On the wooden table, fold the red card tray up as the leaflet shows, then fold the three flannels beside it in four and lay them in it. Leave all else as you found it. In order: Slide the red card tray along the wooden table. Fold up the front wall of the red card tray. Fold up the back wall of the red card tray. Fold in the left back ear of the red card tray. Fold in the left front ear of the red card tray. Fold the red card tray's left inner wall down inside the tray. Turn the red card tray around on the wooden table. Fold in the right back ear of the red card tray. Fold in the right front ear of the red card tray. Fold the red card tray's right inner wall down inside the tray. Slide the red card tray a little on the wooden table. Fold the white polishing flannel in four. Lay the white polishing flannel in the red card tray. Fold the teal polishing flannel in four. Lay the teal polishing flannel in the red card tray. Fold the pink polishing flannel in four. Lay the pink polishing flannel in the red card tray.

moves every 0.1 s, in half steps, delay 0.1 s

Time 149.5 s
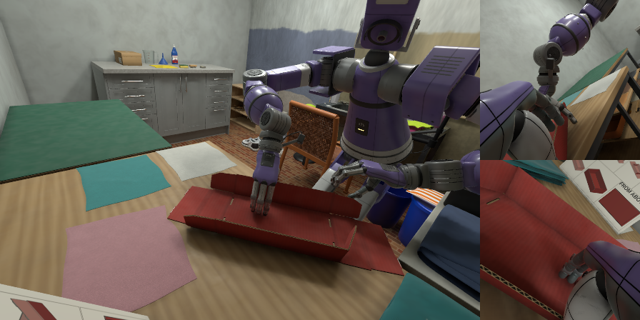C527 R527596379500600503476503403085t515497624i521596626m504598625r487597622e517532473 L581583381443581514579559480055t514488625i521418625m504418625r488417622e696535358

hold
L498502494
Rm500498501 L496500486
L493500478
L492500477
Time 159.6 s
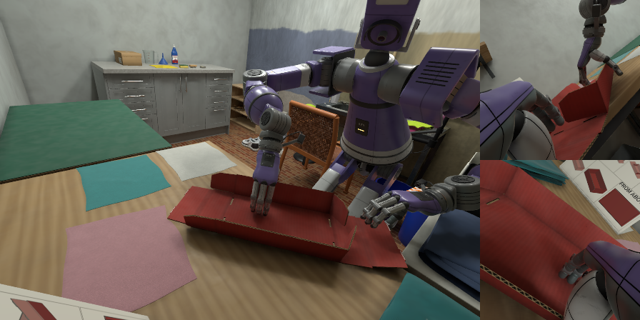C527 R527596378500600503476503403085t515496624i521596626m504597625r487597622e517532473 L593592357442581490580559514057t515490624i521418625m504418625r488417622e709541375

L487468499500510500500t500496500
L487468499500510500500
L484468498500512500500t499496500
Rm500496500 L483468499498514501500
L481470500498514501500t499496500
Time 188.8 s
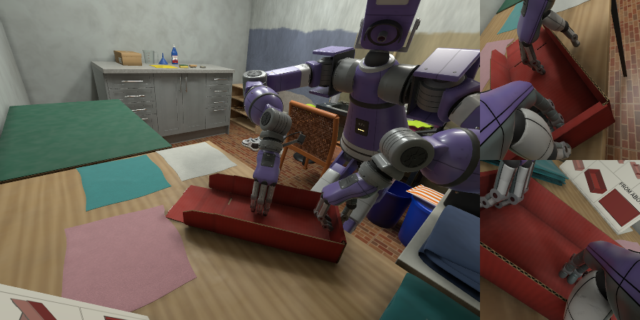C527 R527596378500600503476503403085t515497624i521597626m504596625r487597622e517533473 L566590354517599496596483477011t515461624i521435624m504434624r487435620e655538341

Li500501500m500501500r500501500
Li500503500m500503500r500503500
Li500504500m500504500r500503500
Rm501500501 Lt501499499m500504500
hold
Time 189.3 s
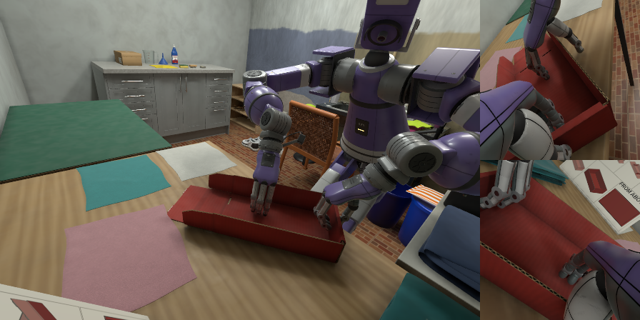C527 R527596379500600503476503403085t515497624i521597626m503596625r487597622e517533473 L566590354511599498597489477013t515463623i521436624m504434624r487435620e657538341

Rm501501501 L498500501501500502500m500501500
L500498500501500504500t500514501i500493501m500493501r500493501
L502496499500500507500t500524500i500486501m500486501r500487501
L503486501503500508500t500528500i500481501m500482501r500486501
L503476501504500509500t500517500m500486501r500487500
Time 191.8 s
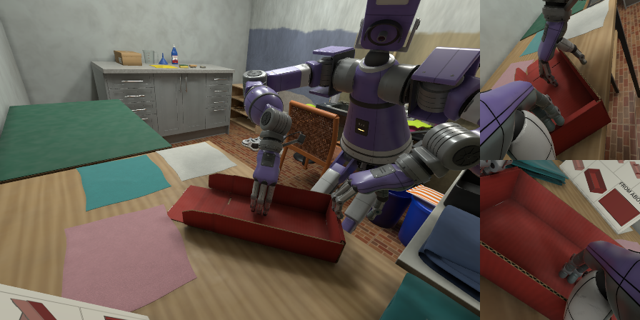C527 R527596379500600503476503403086t515497624i521597626m504597625r487597622e517533473 L574581353499600500597501477057t515489624i521418625m504417625r487416622e671530343

Rm500501500
Li499498500
hold
hold
R498498497t500503501m500499501r500499500 L502498499t500501500i500497500m500499500r500499500
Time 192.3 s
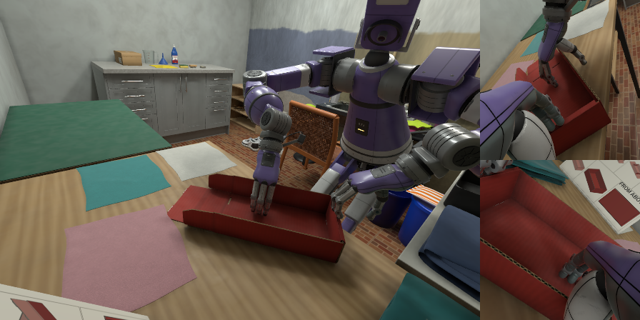C527 R527596379500600503476503403086t515497624i521597626m504597625r487597622e517533473 L574581353499600501597501477057t515489624i521418625m504417625r487416622e672530343

R498492494t500507500i500496499m500495500r500495500 L502486499t500507500i499490500m500492500r500494500
R497488492i500496500m500495500 L500474500t500512500i500485500m500487500r500488500
R498488494i500496500m500496500r500495500 L501470497t500512500i500489500m500488500r500488500
R499490496t500505500i500495500m500495500r500495500 L499476479499496498500
R499490496t500506500m500495500r500495500 L494482461499492498500
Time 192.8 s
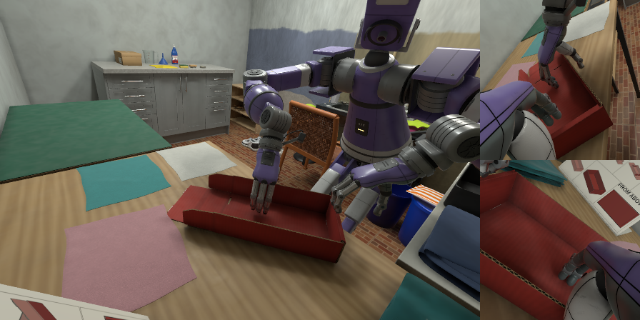C527 R526594377500600503476503403074t515504624i521593626m504593625r487593622e517532472 L575576352500600500597500477080t515500625i521404625m504405625r487406622e671529342

R500490500t500506500i500496500m500495500r500495500 L493482452501490497500
R501492504t500505500i500495500m500495500r500495500 L493482452501490497500
R501494509497500499500t500505500i500495500m500495500r500495500 L493482452499490498500
R501494509t500505500i500495500m500495500r500495500 L493484452499490498500
R501494509498500501500i500495500m500495500r500495500 L494482451499490498500
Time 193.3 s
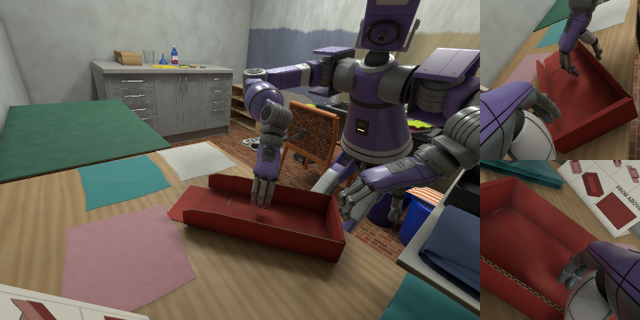C527 R526591378500600502476502403059t515511624i521585625m504585625r487585622e517531473 L573571340502600500599498486085t515503624i521403625m504403625r487403622e669529342

R501494509498498501500t500504500i500495500m500495500r500495500 L494482451499490498500
R501494509t500503500i500495500m500495500r500495500 L493482452499490498500
R503494508497500499500t500504500i500495500m500495500r500495500 L493484452499488498500e480494494
R501494509i500495500m500495500r500495500 L494484454498490497500
R501494509t500503500i500495500m500495500r500495500 L495484456499490498500
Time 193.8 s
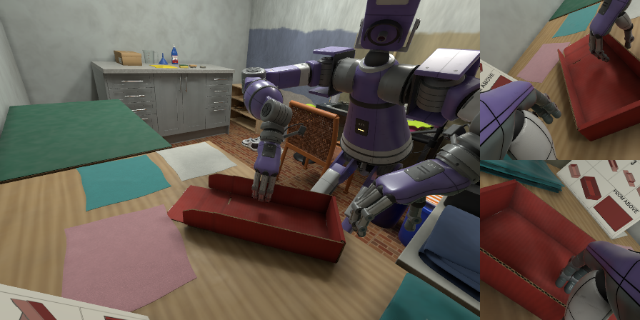C527 R527589380500600500477500403046t515517624i521578625m504578625r487577622e516530477 L571566327504600501600496496085t515503624i521403625m504403625r487403622e664529340

R503494508498500501500t500503500i500495500m500495500r500495500 L497490473
R503494508t500504500i500495500m500495500r500495500 L498496489499498498500
R502494511498500501500i500495500m500495500r500495500
R501494509t500504500i500495500m500495500r500495500
R501496504t500504500i500495500m500495500r500495500
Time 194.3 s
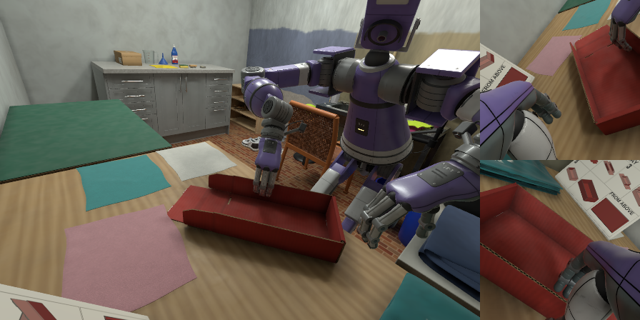C527 R527588383499600499477499403034t515521624i521570625m504570625r487570622e515530480 L570564320506600500600494500085t515503624i521403625m504403625r487403622e661529340

Ri500495500m500495500r500495500
Rt500504500i500495500m500495500r500495500
Rt499504500i500495500m500495500r500495500
Rt499504500i500495500m500495500r500495500
Rt500504500i500494500m500495500r500495500
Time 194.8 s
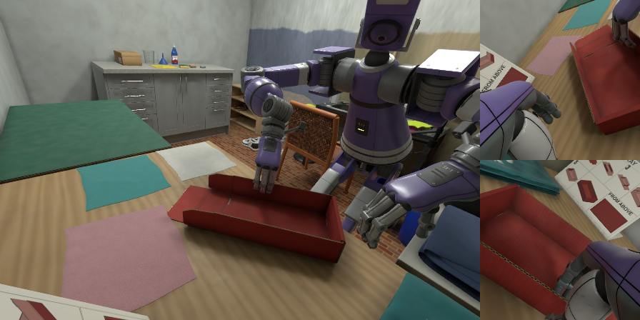C527 R527587383499600499477499403020t515527624i521562626m504562625r487561622e515530480 L570564320505600500600495500085t515503624i521403625m504403625r487403622e661529340

Rt500504500i500494500m500495500r500495500
Rt500504500i500494500m500495500r500495500
Rt500505500i500494500m500495500r500495500
Rt500505500i500494500m500495500r500495500
Rt500505500m500495499
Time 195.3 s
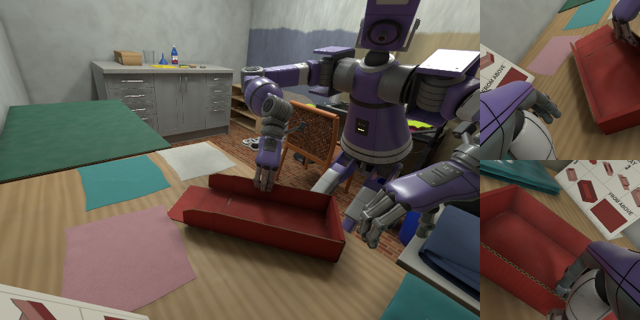C527 R527587383499600499477499403007t515532624i521555626m504555626r487554622e515530480 L570564320505600500600495500085t515503624i521403625m504403625r487403622e661529340

Rt500505500
Rt500501500i500497499m500499500r500499500
Rt501511496i500491497m500497499r500495500
Rt502522491i499485494m500494497
Rt504531485i498481491m501491495r501494498
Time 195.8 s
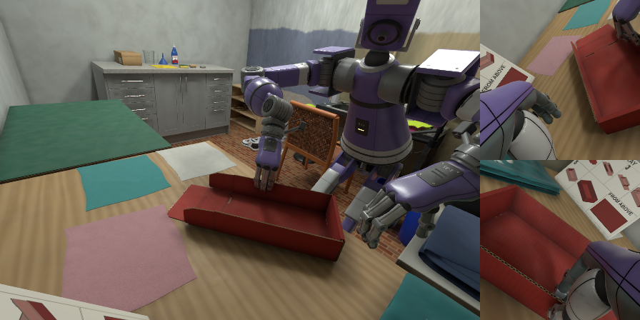C527 R527587383499600499477499403000t515536624i522549625m504550625r487549623e515530480 L570564320505600500600495500085t515503624i521403625m504403625r487403622e661529340

Rr501494497
Rt503532485i496482491m501492496
Ri497481491
hold
hold
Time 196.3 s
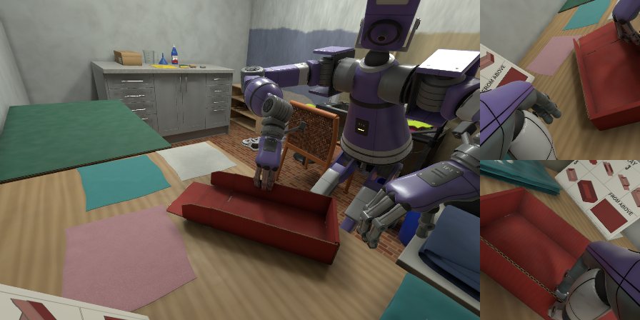C527 R527587383499600499477499403000t516537624i521550626m506549625r487548622e515530480 L570564320505600500600495500085t515503624i521403625m504403625r487403622e661529340

R500496500
R500494500
R499492498
R501492497
R512494492498508501500
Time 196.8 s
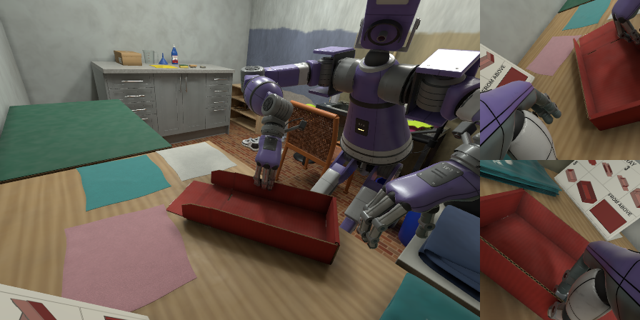C527 R527586383499600499477499403000t516537624i522550625m506549625r487548622e515529480 L570564320505600500600495500085t515503624i521403625m504403625r487403622e661529340

R523498487498518501500
R526500488500522500500
R524500489500524500500r502495497e508504471
R524500489500524500500e508502471
R522500490500522500500
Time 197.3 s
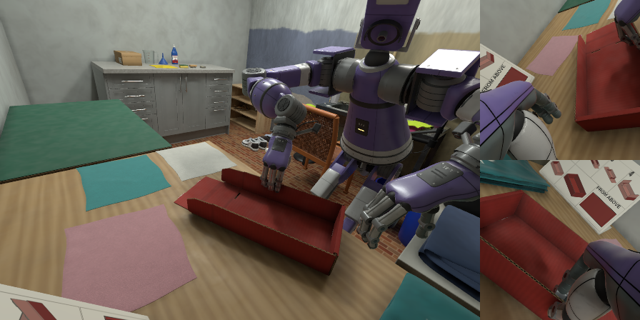C527 R533586380499600498460498409000t516537624i522550625m506549625r487548622e516531475 L570564320506600500600494500085t515503624i521403625m504403625r487403622e661529340

R522500490500522500500
R521500491501524502500
R519500492501524502500
R521500491500522500500
R518500491500522500500
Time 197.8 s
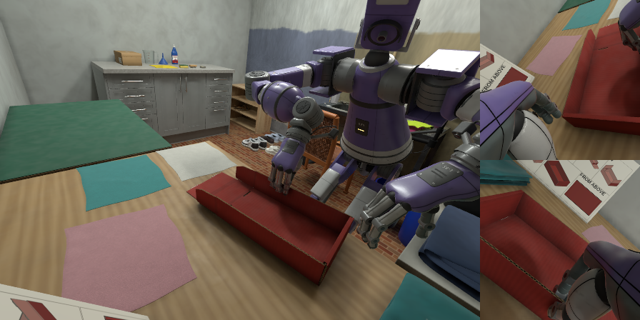C527 R539586378499600499441498419000t516537624i522550625m506549625r488548621e519532467 L570564320505600500600495500085t515503624i521403625m504403625r487403622e661529340

R516500492501522502500
R516500492501522502500
R516500492500524500500e517500467
R513500491500522500500e517498467
R513500491500522500500
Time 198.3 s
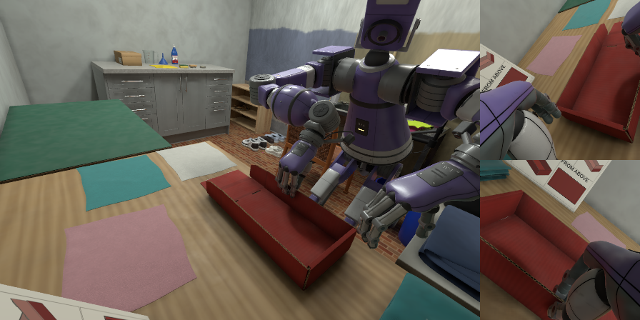C527 R543585375498600499425498434000t516537624i522550625m506549625r488548621e523534459 L570564320505600500600495500085t515503624i521403625m504403625r487403622e661529340

R514500493500522500500
R512500492501522502500
R509500492501522502500
R509500492500524500500
R508500495500524500500
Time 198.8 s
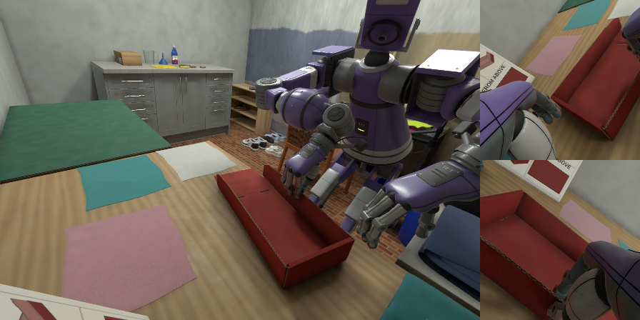C527 R546586373498600499411498454000t516537624i522550625m506549625r488548621e529536450 L570564320505600500600495500085t515503624i521403625m504403625r487403622e661529340

R507500496501522502500
R504500495501522502500
R504500495500524500500e517498479
R506500494500522500500
R507498488500522500500
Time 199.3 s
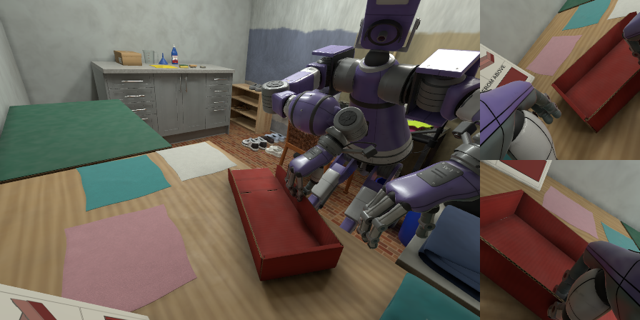C527 R548586372498600500404498472000t516537624i522550625m506549625r488548621e534537445 L570564320505600500600495500085t515503624i521403625m504403625r487403622e661529340

R507500486500522500500e525492472
R507500486501520502500e522480471
R505500490501512502500e514486481
R502500496e506496494
Rt504531485m499493497r501496498e500498500
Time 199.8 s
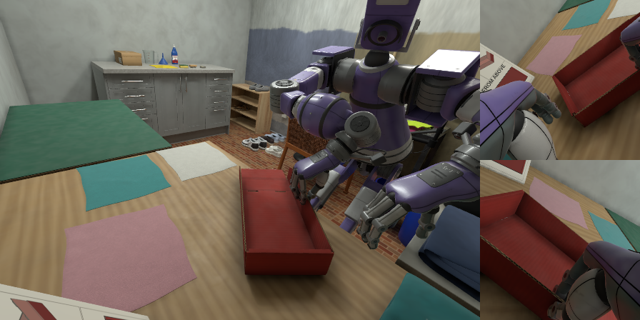C527 R549586369498600500401498488000t516537624i522550625m506549625r488548621e539535438 L570564320506600500600494500085t515503624i521403625m504403625r487403622e661529340

hold
hold
hold
R500502500
R500506500
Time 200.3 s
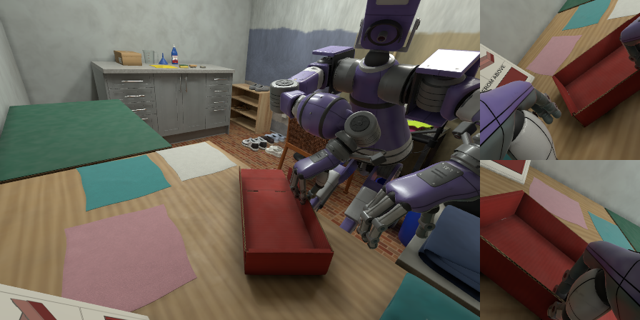C527 R549586369498600500401498488000t516537624i522550625m504549625r488548621e539534438 L570564320505600500600495500085t515503624i521403625m504403625r487403622e661529340

R500508500
R500506500499502498500
hold
R500500500500500500500
R500500500
hold
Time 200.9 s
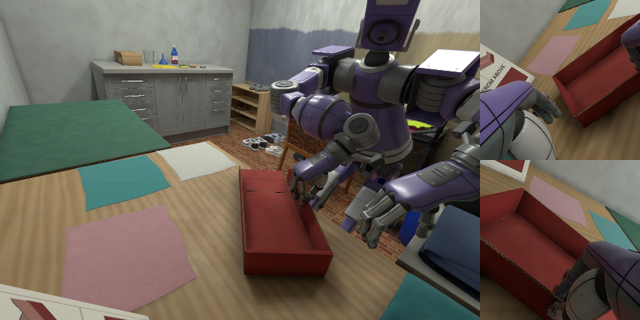C527 R549587369498600500401498488000t516537624i522550625m504549625r488548621e539535438 L570564320505600500600495500085t515503624i521403625m504403625r487403622e661529340

Rt502524490i498485494m501495498r500497498
Rt501509497i499495498m500498499r500499499
Rt500499500i501501500m500501500r500501500
Rt501499500r500502500
Rt501498500i501501501m500502500r500502500
Rt500498500i500502501m500503500r500503500
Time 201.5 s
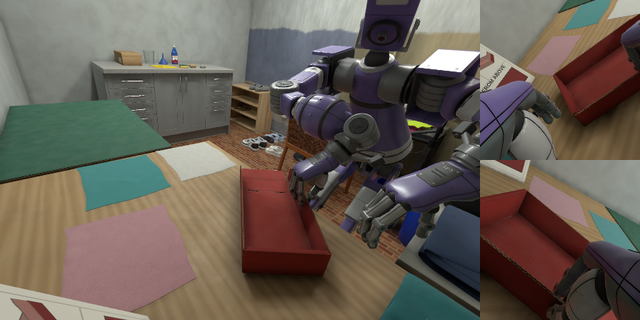C527 R549587369498600500401498488002t516535624i522552626m504550626r488549621e539535438 L570564320505600500600495500085t515503624i521403625m504403625r487403622e661529340

Rt500495500i500506500m500507500r500508500
Rt500491500i500513500m500513500r500511500
Rt500486500i500516500m500517500r500515500
Rt499484500i500518499m500517500r500516500
Rt499482500i500518499m500519500r500518501
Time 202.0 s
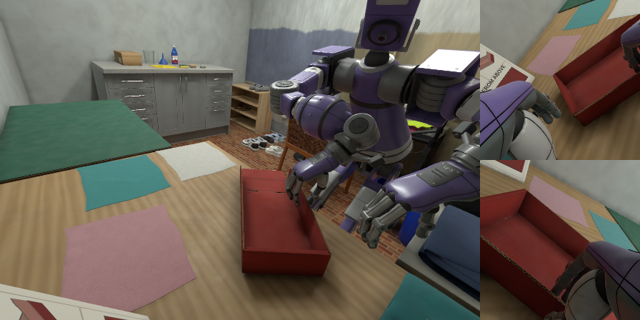C527 R549587369498600500401498488027t516524625i521566626m504566625r488563621e539535438 L570564320505600500600495500085t515503624i521403625m504403625r487403622e661529340

Rt500488500i500514499
Rt500495500r500511500
Rt500501500
hold
hold
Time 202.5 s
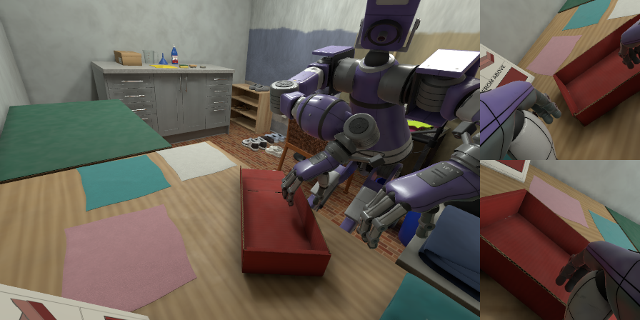C527 R549587369498600500401498488055t515511625i521582625m504582625r488582621e539535438 L570564320505600500600495500085t515503624i521403625m504403625r487403622e661529340

Rr500501500
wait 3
R500498500
R500486500
R500474500
R500468500
R500470500e495470496
R500470500e493460497
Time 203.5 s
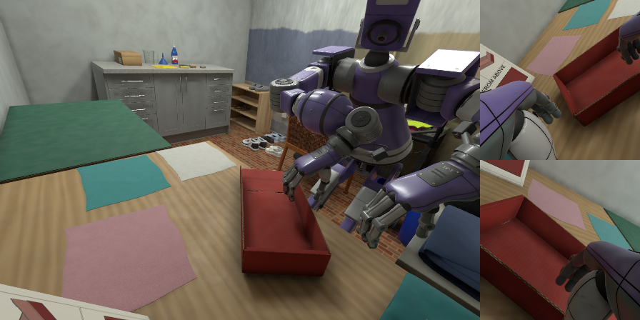C527 R549582369498600500401498488055t515512625i521582625m504582625r488582621e539533438 L570564320505600500600495500085t515503624i521403625m504403625r487403622e661529340

R499470503500498500500e493466500
R493476512498488504500
R485484521497476507500
R483488528495472508500
R483488528495470510500
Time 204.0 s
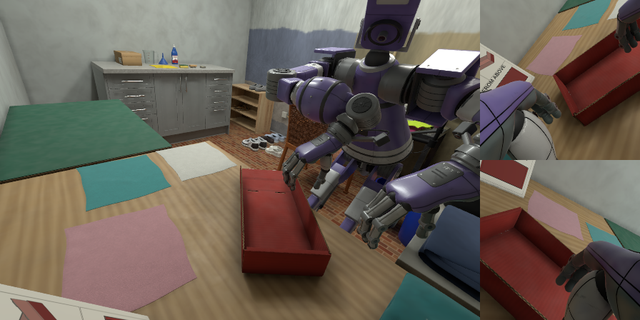C527 R548576371495600498402495479055t515512625i521582625m504582625r488582621e534526441 L570564320505600500600495500085t515503624i521403625m504403625r487403622e661529340

R484488527497470509500
R484490527495472508500 L499502503
R484490527495470508500 L487508513
R483488528497470509500e467480552 L473512527
R483488528495472508500 L467516533
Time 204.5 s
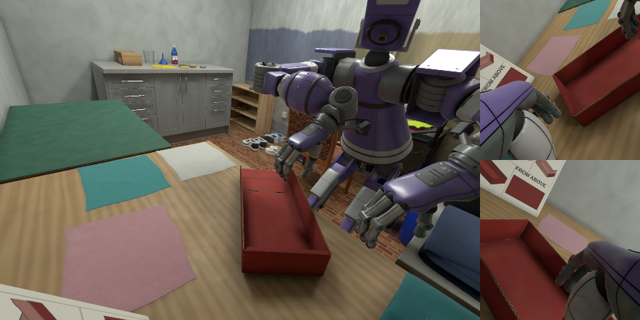C527 R543572379488599491413485453055t515512625i521582625m504582625r488582621e524523454 L569565322505600500600495500085t515503624i521403625m504403625r487403622e660529340

R484490530495472508500e472498559 L468516535
R484490527494470509500 L468516535500498500500
R481490526494470509500 L467514533
R470494524493472507500 L467516533
R462502518489472505500 L469516532
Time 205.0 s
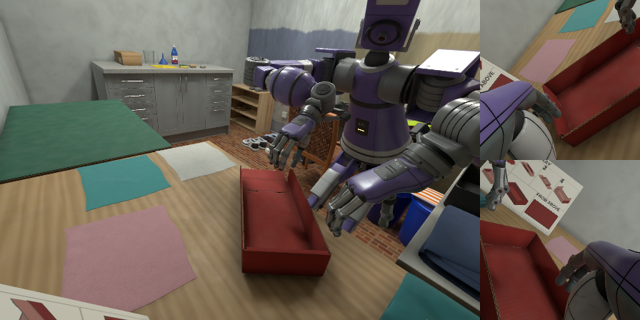C527 R538569386483597482432475431055t515512625i521582625m504582625r488582621e516520471 L560569331506600500600494501085t515503624i521403625m504403625r487403622e654533339

R456506517486472504500 L467518533
R454504518486472504500 L467516533
R454504518486472504500e495500584 L467516533e475506502
R453506516486472504500 L470516534501498502500
R452504517486470504500 L469516532
